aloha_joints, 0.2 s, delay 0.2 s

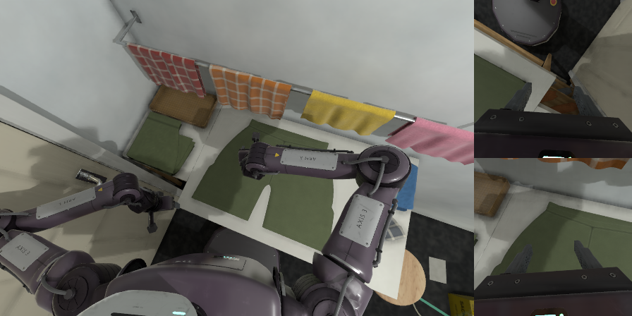R joints 91 33 -112 112 -57 -45 161, 519 -89 175, 62 2 -79, 3 -100 0, 76. L joints 82 74 -111 135 -71 -21 155, 279 262 125, -1 0 -100, -13 99 0, 76. Torso joints 821. Base. Camera 206 -106 988, 32 10 -94, 4 -100 -9
[1.433, 1.297, -1.936, 2.352, -1.233, -0.369, 2.704, 0.69, 1.580, 0.572, -1.962, 1.961, -0.997, -0.778, 2.805, 0.69, 0.821, 0.000, 0.000, 0.000]

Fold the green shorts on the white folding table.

[1.385, 1.073, -1.941, 2.240, -1.192, -0.399, 2.651, 0.61, 1.389, 0.459, -1.869, 1.651, -0.947, -0.810, 2.721, 0.62, 0.821, 0.000, 0.000, 0.000]
